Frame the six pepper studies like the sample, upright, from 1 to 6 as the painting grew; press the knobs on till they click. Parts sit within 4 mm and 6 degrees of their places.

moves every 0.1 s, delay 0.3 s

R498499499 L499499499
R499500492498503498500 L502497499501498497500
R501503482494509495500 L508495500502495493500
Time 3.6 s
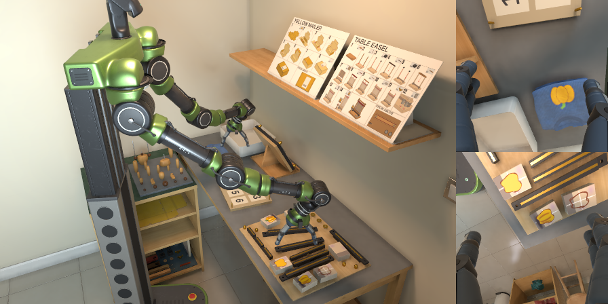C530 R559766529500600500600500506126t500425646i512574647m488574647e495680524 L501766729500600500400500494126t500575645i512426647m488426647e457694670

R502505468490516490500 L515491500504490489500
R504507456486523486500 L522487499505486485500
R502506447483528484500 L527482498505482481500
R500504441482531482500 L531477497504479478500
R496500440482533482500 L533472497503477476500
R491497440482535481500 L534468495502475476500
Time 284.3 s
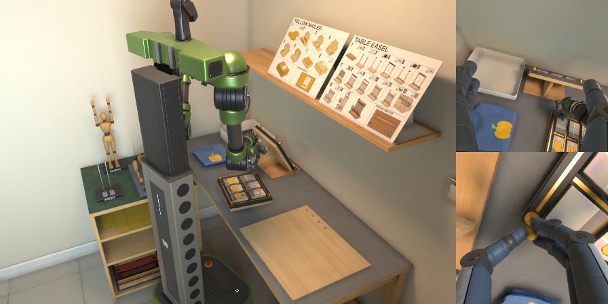C530 R527796716500600500445500417005t500485645i512507646m488508646e503725618 L486689758574555539553489416126t500575645i512426647m488426647e430727697

hold
R500504497
R500509497
R500513497
R500513498
R500510498
R500508498
R500507499
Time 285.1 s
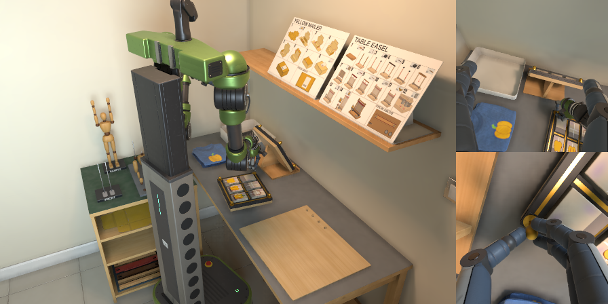C530 R528800716500600499445500417005t500485645i512507646m488508646e503725618 L486689758574555539553489416126t500575645i512426647m488426647e430727697

R500507499
R500506499
R500506499
hold
hold
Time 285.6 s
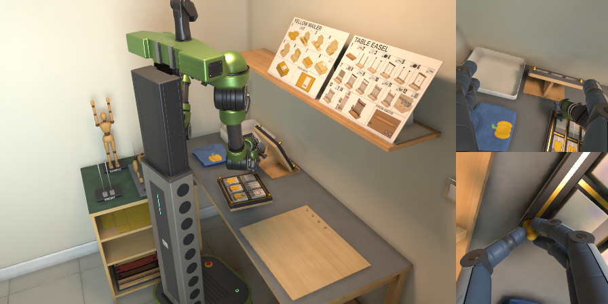C530 R528803716500600500445500417005t500485645i512507646m488508646e504725619 L486689758574555539553489416126t500575645i512426647m488426647e430727697

Rt500505498i500494497m500496498
Rt500504499i500495498m500497499
hold
hold
Rt500503499i500498499m500498499
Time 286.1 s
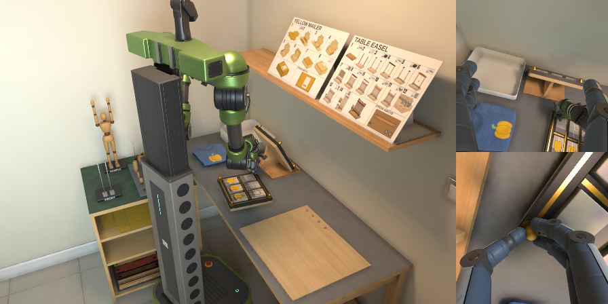C530 R528804716500600500445500417005t500485645i512507646m488507646e504725619 L486689758574555539553489416126t500575645i512426647m488426647e430727697

Rt500501500i500501500m500500499
Rt500499500i500502500m500502500
Rt500497500i500503500m500503500
Rt500496499i500504500m500504500
Ri500503500
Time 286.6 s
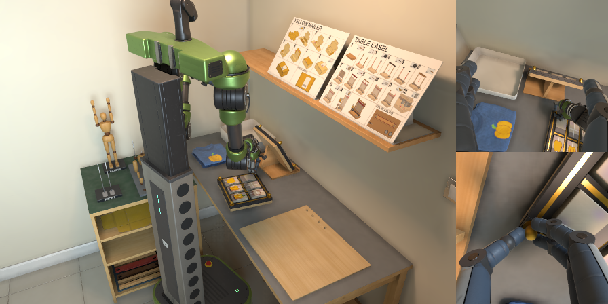C530 R528804716500600500445500417008t500483645i512508646m488508646e504725619 L486689758574555539553489416126t500575645i512426647m488426647e430727697

Rt500499500i500505500m500506500
Rt500502500i500505500
R499497499t500502501m500504501
R499492499i500503501
R500487500
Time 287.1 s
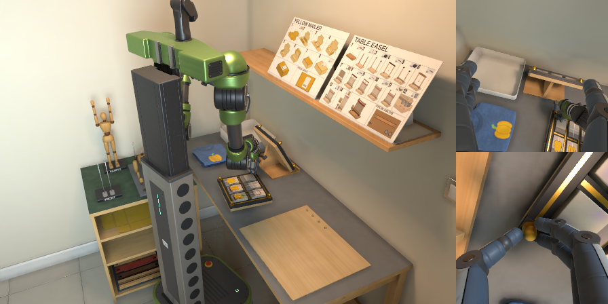C530 R528804716500600500445500417017t500480645i512514646m488514646e504725619 L486689758574555539553489416126t500575645i512426647m488426647e430727697

R503485502m500501500
R505488505i500501500
R506492507
R505498506
R503503504
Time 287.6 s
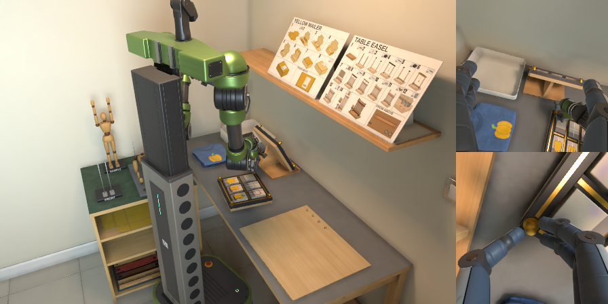C530 R528800717500600500445500417018t500482646i512517647m488517647e504725619 L486689758574555539553489416126t500575645i512426647m488426647e430727697

R501507502
R500511500
R500514499
R500515498
R500514498
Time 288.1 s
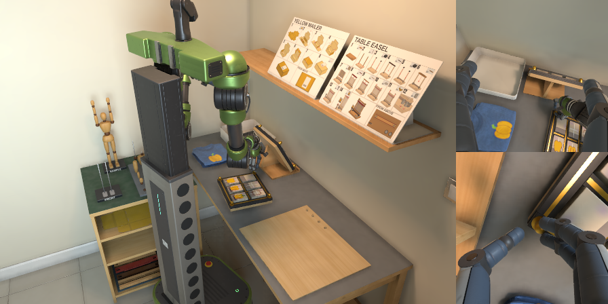C530 R529801719500600499445500417018t500482646i512517647m488517647e504724621 L486689758574555539553489416126t500575645i512426647m488426647e430727697

hold
hold
hold
Rm500499501
Ri500498501m500498501
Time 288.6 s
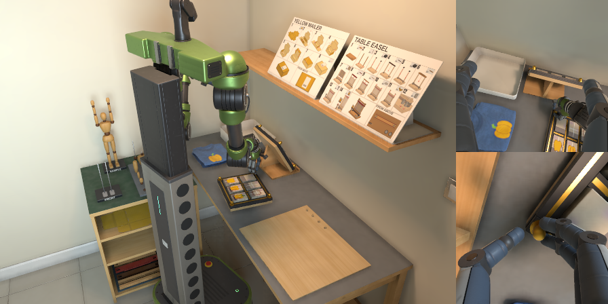C530 R529805718500600499445499416019t500482646i512518646m488518646e505724623 L486689757574555539553489416126t500575645i512426647m488426647e430727697

hold
R500502498
R501496499i500497501
R501490499m500497501
R501484500
R502482501i500497499
R502486502m500496499
R502492501i500499499
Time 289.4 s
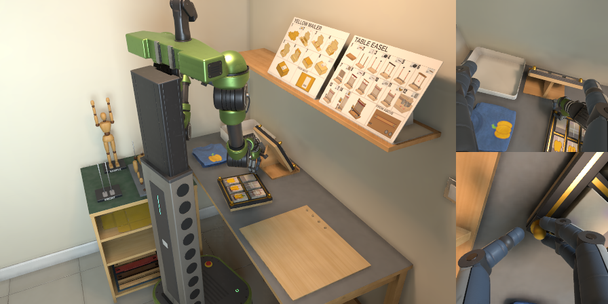C530 R529803719500600499445499417020t500482646i512518648m488519648e505724622 L486689758574555539553489416126t500575645i512426647m488426647e430727697

R502497501m500499498
R501501500i500501500m500501499
R500504500i500501500
R500508499i500501500m500502500
R500511499
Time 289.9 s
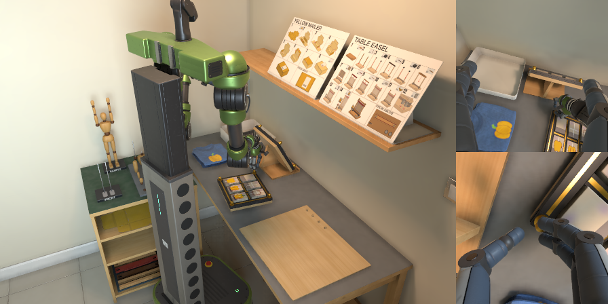C530 R530799719500600500445500417016t500482646i512516647m488515647e505724622 L486689758574555539553489416126t500575645i512426647m488426647e430727697

R500514498
R500517497i500502500m500502501
R500518497
Ri500504502m500504503
R500516496m500505503
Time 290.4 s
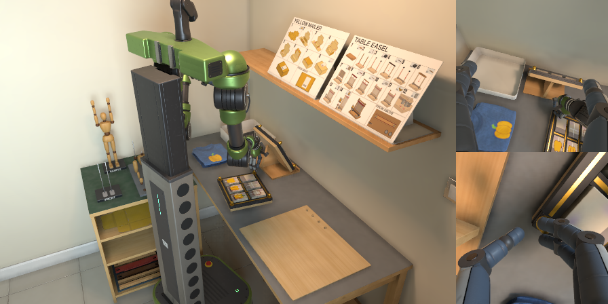C530 R530801720500600500445500417016t500482646i512515646m488515645e505723624 L486688757574555539553489416126t500575645i512426647m488426647e430727697

Ri500504503
Ri500505503m500505504
Ri500505504m500506504
hold
R499513495i500506504m500507505
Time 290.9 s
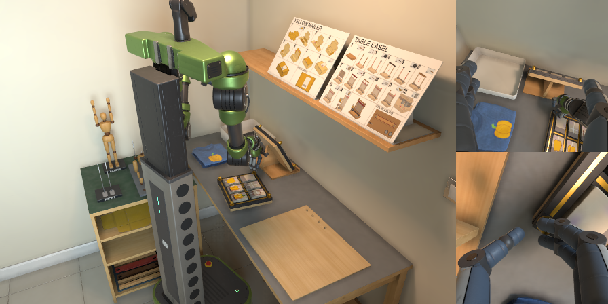C530 R530802720500600500445499416016t500482646i512515645m488515644e505723625 L486688757574555539552489416126t500575645i512426647m488426647e430727697

R499507495i500506504
R499500495i500506504
R499493495m500508504
R497482492500501499500t500492500i500516503m500517503
R494468485498503497500t500484500i500527501m500529501
R489456472494506495500t500495500i500514500m500517501
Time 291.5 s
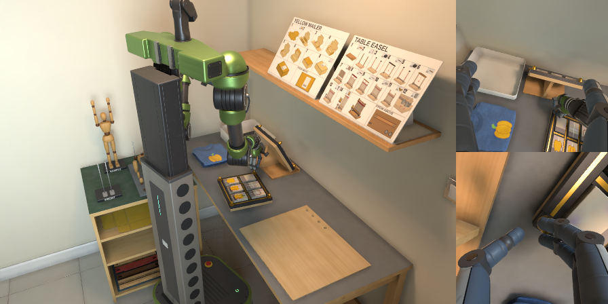C530 R530801720500600499445499416017t500482646i512516647m488515647e505723624 L486689758574555539553489416126t500575645i512426647m488426647e430727697

R483451459489510492500t500492500i500507498m500507498
R479452447485513489500t500497500i500496498m500496498
R475456439483515487500t500488500i500505498m500504498
R473461434482516485500t500482500i500514499m500513499
R472465431481517484500t500476499i500523499m500522499
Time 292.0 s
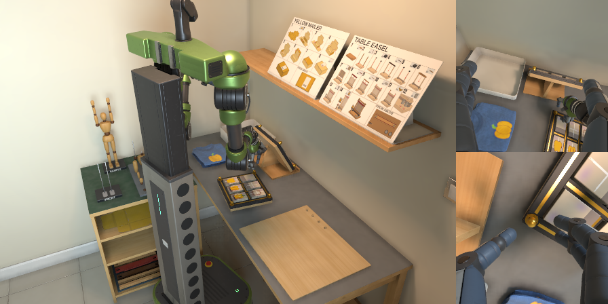C530 R528790714504600495441498419046t500472646i512534648m488536649e503726617 L486688757574555539553489416126t500575645i512426647m488426647e430727697

R474469434482516484500t500473500i500526500m500526500
R476474440484515485500t500473500i500525500m500525500
R480480450487512487500t500483500i500520499m500520499
R484485461490509489500t500489499i500512499
R489491472492506492500
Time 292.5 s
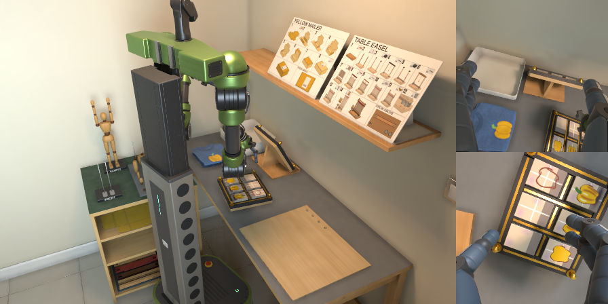C530 R518774686521593468424495436100t500441646i512558647m488558648e498728606 L486689758574555539553489416126t500575645i512426647m488426647e430727697

hold
Rt500499500
R499499496
hold
hold
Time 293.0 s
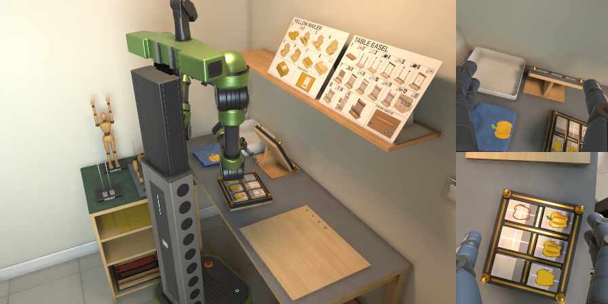C530 R513769673528585456417498444126t500425645i512574646m488574646e497729603 L486689758574555539553489416126t500575645i512426647m488426647e430727697

hold
hold
hold
hold
hold
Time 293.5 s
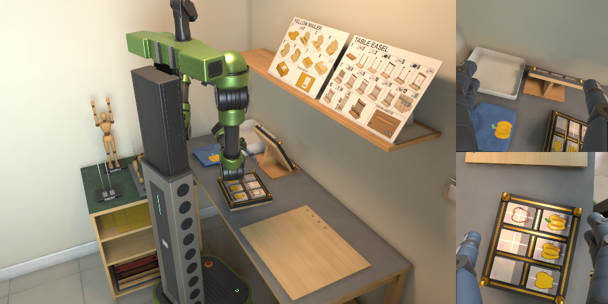C530 R513769673528585455417498444126t500425645i512574646m488574646e497729603 L486689758574555539553489416126t500575645i512426647m488426647e430727697

hold
hold
hold
hold
hold
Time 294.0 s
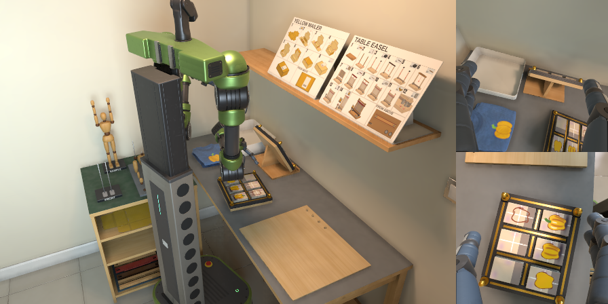C530 R513769673528585455417498444126t500425645i512574646m488574646e497729603 L486689758574555539553489416126t500575645i512426647m488426647e430727697

done
